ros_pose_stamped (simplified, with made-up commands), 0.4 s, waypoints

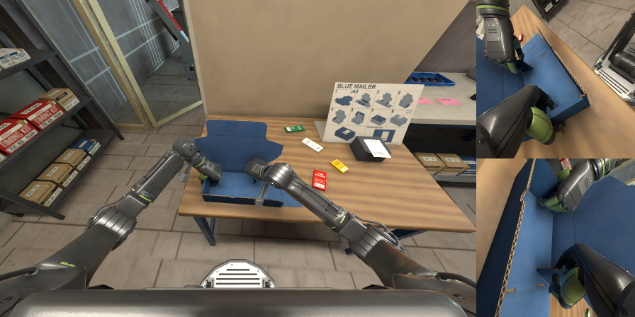R 486 -81 40, 36 -25 -90, 58 82 0, 0, tips 17 37 105, 20 50 108, 6 45 62, -11 43 56, -22 42 51. L 458 121 17, 1 21 -98, 5 98 21, 8, tips 17 -25 123, 18 -52 121, 6 -45 63, -10 -44 57, -22 -42 51. Base. Head 0 50. Camera 99 0 623, 64 0 -77, 0 -100 0
right_pose: {position: {x: 0.4864, y: -0.0811, z: 0.0400}, orientation: {x: 0.296, y: 0.928, z: -0.067, w: 0.217}}
right_gripper: {position: 0.0000}
right_thumb: {thumb_x: 0.0171, thumb_y: 0.0367, thumb_z: 0.1053}
right_index: {index_x: 0.0195, index_y: 0.0504, index_z: 0.1081}
right_middle: {middle_x: 0.0063, middle_y: 0.0449, middle_z: 0.0620}
right_ring: {ring_x: -0.0105, ring_y: 0.0432, ring_z: 0.0557}
right_little: {little_x: -0.0221, little_y: 0.0419, little_z: 0.0510}
left_pose: {position: {x: 0.4576, y: 0.1205, z: 0.0171}, orientation: {x: 0.026, y: 0.994, z: 0.105, w: 0.004}}
left_gripper: {position: 0.0082}
left_thumb: {thumb_x: 0.0169, thumb_y: -0.0252, thumb_z: 0.1229}
left_index: {index_x: 0.0182, index_y: -0.0518, index_z: 0.1209}
left_middle: {middle_x: 0.0064, middle_y: -0.0449, middle_z: 0.0629}
left_ring: {ring_x: -0.0102, ring_y: -0.0442, ring_z: 0.0567}
left_little: {little_x: -0.0223, little_y: -0.0416, little_z: 0.0511}
base: {forward: 0.0000, left: 0.0000, turn_left: 0.000}
head: {pan: 0.000, tilt: 0.872}

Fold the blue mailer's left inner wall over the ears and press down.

right_pose: {position: {x: 0.4854, y: -0.0808, z: 0.0373}, orientation: {x: 0.295, y: 0.928, z: -0.069, w: 0.215}}
right_thumb: {thumb_x: 0.0216, thumb_y: 0.0567, thumb_z: 0.0919}
right_index: {index_x: 0.0232, index_y: 0.0327, index_z: 0.0938}
right_middle: {middle_x: 0.0063, middle_y: 0.0448, middle_z: 0.0628}
right_ring: {ring_x: -0.0107, ring_y: 0.0435, ring_z: 0.0554}
right_little: {little_x: -0.0214, little_y: 0.0411, little_z: 0.0508}
left_pose: {position: {x: 0.4575, y: 0.1196, z: 0.0180}, orientation: {x: 0.026, y: 0.994, z: 0.105, w: 0.003}}
left_gripper: {position: 0.0000}
left_thumb: {thumb_x: 0.0158, thumb_y: -0.0310, thumb_z: 0.1230}
left_index: {index_x: 0.0164, index_y: -0.0590, index_z: 0.1239}
left_middle: {middle_x: 0.0065, middle_y: -0.0433, middle_z: 0.0704}
left_ring: {ring_x: -0.0101, ring_y: -0.0406, ring_z: 0.0625}
left_little: {little_x: -0.0212, little_y: -0.0397, little_z: 0.0570}
base: {forward: 0.0000, left: 0.0001, turn_left: 0.000}
